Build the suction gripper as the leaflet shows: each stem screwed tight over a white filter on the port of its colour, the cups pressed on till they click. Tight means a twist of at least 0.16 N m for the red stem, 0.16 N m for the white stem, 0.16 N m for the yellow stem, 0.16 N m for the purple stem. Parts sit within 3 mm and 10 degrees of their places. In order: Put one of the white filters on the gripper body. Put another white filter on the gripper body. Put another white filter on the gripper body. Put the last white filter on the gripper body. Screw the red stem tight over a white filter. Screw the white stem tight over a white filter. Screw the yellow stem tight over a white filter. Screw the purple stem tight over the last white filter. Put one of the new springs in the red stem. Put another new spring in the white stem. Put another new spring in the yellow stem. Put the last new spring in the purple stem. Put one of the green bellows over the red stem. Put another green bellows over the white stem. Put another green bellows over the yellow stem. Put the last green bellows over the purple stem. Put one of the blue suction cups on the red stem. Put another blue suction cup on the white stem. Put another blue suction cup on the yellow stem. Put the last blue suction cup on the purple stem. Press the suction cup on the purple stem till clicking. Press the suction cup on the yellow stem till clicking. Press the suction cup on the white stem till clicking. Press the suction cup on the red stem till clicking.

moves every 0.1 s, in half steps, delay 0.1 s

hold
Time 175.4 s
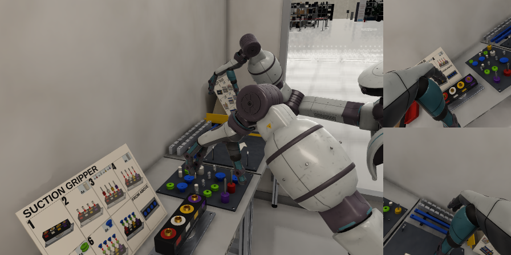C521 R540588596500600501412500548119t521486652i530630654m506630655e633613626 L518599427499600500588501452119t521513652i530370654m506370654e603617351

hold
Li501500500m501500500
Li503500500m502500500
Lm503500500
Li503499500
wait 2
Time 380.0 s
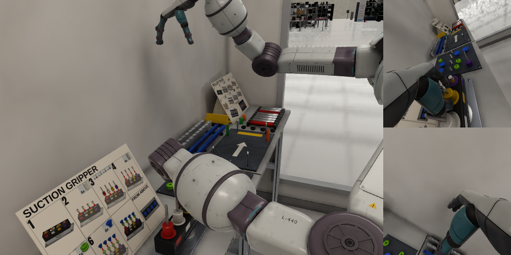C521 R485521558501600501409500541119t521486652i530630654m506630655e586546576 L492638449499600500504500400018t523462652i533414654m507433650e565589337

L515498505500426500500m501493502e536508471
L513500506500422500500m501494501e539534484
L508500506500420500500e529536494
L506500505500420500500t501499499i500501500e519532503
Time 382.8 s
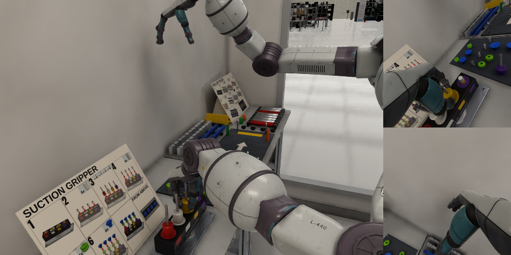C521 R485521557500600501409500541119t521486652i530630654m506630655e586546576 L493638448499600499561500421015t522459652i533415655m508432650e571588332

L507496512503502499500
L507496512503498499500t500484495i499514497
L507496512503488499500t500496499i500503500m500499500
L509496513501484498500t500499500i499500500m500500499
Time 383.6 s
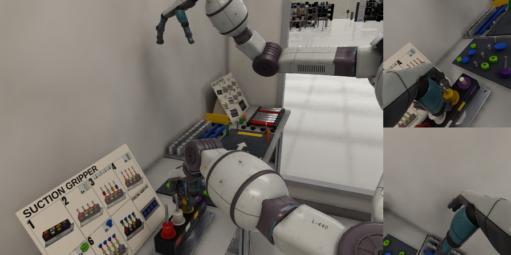C521 R486521557500600501409500541119t521486652i530630654m506630655e586546576 L493638448499600500568500427018t520461652i534414655m508433651e571589332

L508496511t502508500i500492499m501486501
Lt502510501i500494500m501479503
Lt502509501i500498500m502478503
Lt500504501i500502500m501487502
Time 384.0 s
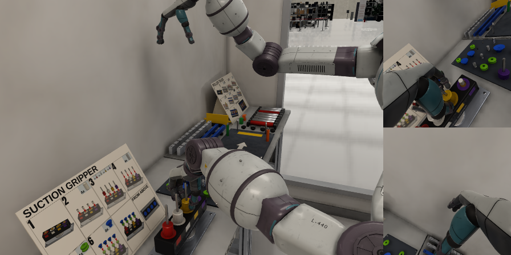C521 R486521558500600501409500541119t521486652i530630654m506630655e586546576 L494638449499600500567501426037t521469652i534407654m508416652e571589332

Li500503500m500499502
Li500503500m500504501
Li500503500
Li500503500m500502500
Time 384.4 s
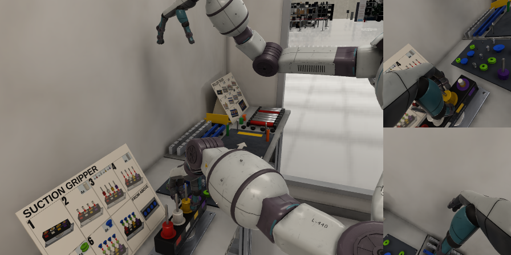C521 R486521557500600501409500541119t521486652i530630654m506630655e586546576 L494638449499600500568501426040t521472653i533411654m509412654e571589332

L500494500500498500500m500501500
L502478501
L505458507500496500500
L517442520500490500500
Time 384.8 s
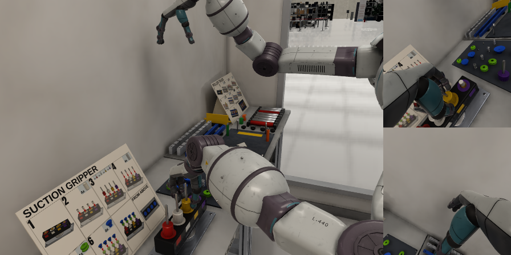C521 R486521558500600501409500541119t521486652i530630654m506630655e586546576 L495633450499600500569501427039t521472653i533413654m509412654e570588332

L532442534500482500500t500501500i500498500m500498500
L546460547498472499500
L554484558498466499500
L559502562498464499500t500501500
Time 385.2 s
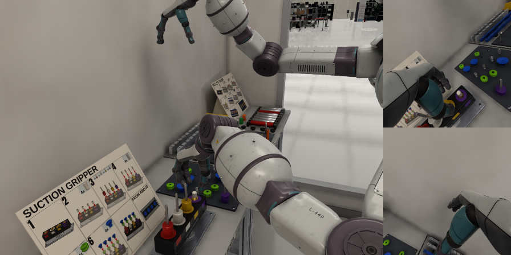C521 R486521557500600501409500541119t521486652i530630654m506630655e586546576 L502625457500600500579500439041t521473653i533411654m509411654e568590335

L559508562500464500500
L560512563497466501500
L560512563497466501500
L562512564497464501500
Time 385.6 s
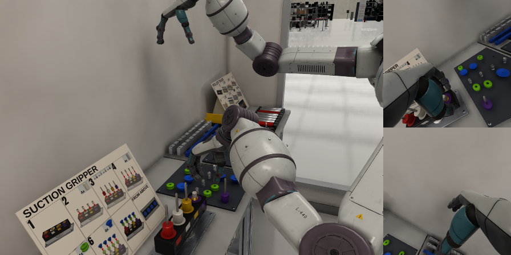C521 R486521557500600501409500541119t521486652i530630654m506630655e586546576 L516627471500600501593501464042t521473653i533411654m509411654e563606353

L560512563498464499500
L557512561498466499500e486554602
L548516552497470501500
L532524534497482501500
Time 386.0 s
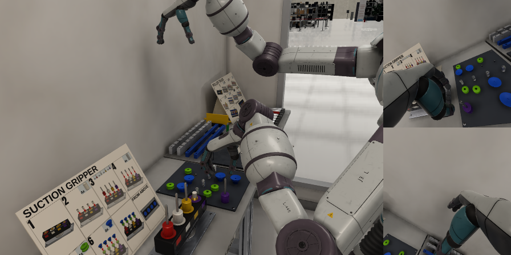C521 R486521558500600501409500541119t521486652i530630654m506630655e586546576 L527629483499600501599501488042t521473653i533411654m509411654e561618373

L517530515498492499500
L506520505
hold
L500500500
